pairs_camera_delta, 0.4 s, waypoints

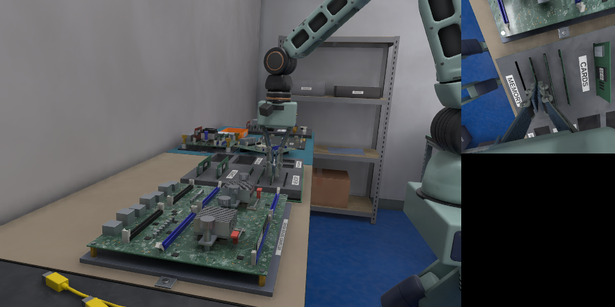R 114 46 906, -3 98 21, -98 -8 20, 2. Base. Camera 252, 3 -98 -21

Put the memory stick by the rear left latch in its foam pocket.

rotation rx=+0.3 ry=+0.7 rz=+0.1 grip=+15 | base forward=+0 left=+0 turn_left=+0.0
